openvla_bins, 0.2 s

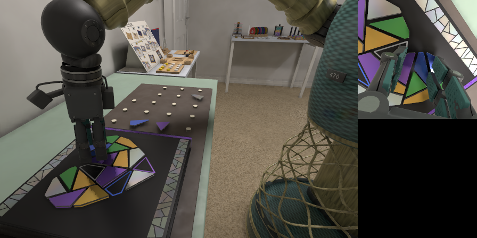R -185 57 414, -10 86 51, -33 -51 80, 45. Camera 1110, 0 -87 -50

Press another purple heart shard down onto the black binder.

125 131 131 128 127 130 103
